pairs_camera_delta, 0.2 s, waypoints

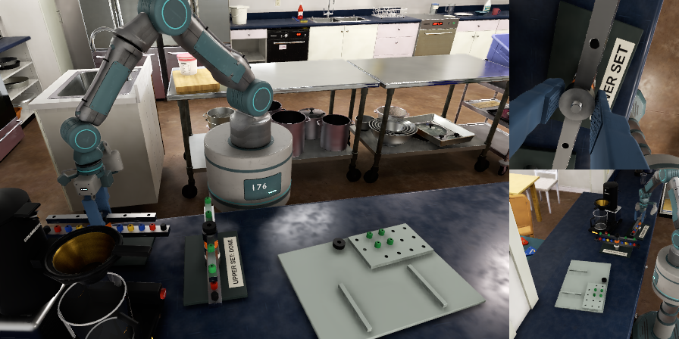R -429 126 971, 1 86 51, -2 -51 86, 39. Base. Camera 720, -1 -86 -52

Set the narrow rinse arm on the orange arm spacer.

position x=+0 y=+0 z=+0 rotation rx=+0.3 ry=-0.1 rz=-0.4 grip=+11 | base forward=+1 left=+0 turn_left=+0.0
